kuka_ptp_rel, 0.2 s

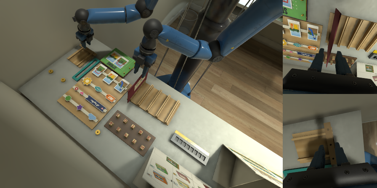R joints 34 13 79 -10 -82 -131, 448 -513 69, 3 -24 -97, -99 -13 0, 30. L joints -45 10 104 -13 -105 51, 424 -63 194, 27 5 -96, -18 98 0, 34. Torso joints 796. Base. Camera 759 201 788, -38 -26 -89, -69 72 8

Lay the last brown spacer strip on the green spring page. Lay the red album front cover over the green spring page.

R: PTP_REL {A1 0.02, A2 0.15, A3 -0.31, A4 0.01, A5 0.11, A6 0.00}
L: PTP_REL {A1 0.00, A2 0.13, A3 -0.23, A4 0.00, A5 0.04, A6 0.01}
